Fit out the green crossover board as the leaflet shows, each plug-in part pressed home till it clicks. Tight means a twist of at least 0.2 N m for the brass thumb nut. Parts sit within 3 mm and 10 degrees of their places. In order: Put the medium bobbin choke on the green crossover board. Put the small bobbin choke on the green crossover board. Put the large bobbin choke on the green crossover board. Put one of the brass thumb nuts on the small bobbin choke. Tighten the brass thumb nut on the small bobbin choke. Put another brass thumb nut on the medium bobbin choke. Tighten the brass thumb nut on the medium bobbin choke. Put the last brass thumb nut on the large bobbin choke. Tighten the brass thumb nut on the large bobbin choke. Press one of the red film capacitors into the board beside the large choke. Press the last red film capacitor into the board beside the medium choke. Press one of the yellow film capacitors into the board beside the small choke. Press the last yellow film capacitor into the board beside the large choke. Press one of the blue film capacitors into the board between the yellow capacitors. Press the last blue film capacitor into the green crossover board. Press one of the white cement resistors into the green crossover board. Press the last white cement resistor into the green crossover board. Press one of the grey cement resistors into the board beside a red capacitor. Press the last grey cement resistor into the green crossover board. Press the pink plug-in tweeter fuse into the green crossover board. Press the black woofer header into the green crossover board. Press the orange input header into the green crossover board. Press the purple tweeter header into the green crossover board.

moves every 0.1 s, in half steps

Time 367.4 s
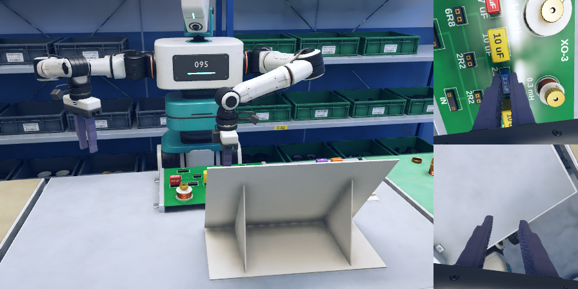C523 R395621515500600500418500558040e347566570 L507642507500600500515500401012e573556536

hold
hold
hold
hold
L502480501500500500503e501484503
L506458502e505470509
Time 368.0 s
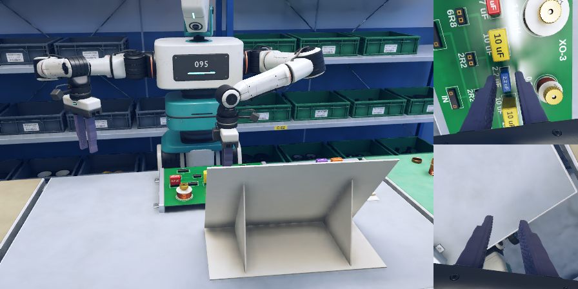C523 R395621514500600500418500558040e347566571 L508639507500600500515500401030e574554537

L524444505
L548444510
L571462517
L590486523
L598498524
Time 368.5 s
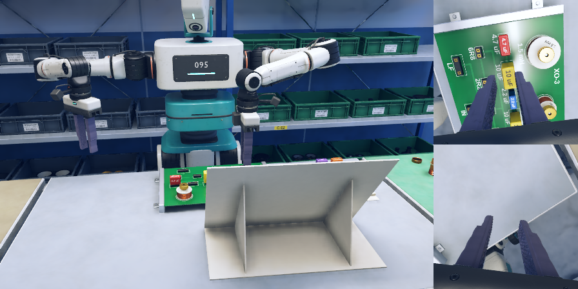C523 R395621515500600500418500558040e347566570 L526629511500600500515500401030e588549547

L598500524
L598500524e564502566
L596500523
L596500523
L598502524
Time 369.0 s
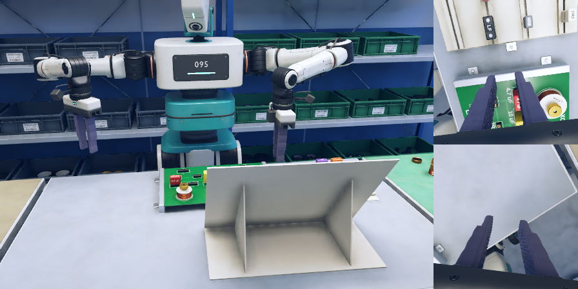C523 R395621515500600500418500558040e346566571 L553629517500600500515500401030e606551566

L598500524
L596500523
L598500524
L598500524
L596500523
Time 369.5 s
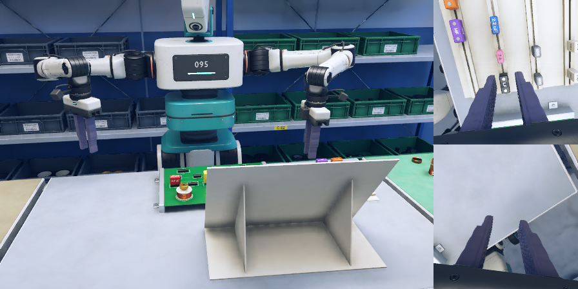C523 R395621515500600500418500558040e346566571 L580629524500600500515500401030e616558588

L594504522
L583524518
L565542515
L538546508
L514538503
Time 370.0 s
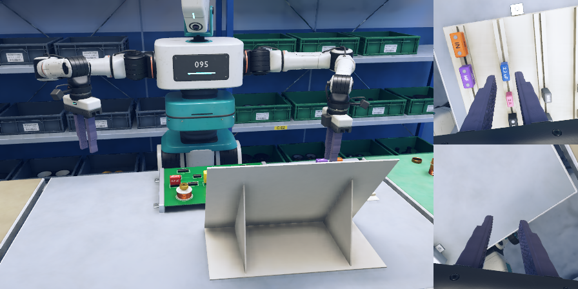C523 R395621515500600500418500558040e347566571 L597637528500600500515500401030e619563600

L504522501
L500506500
hold
hold
L500516500e498494499
L500530500
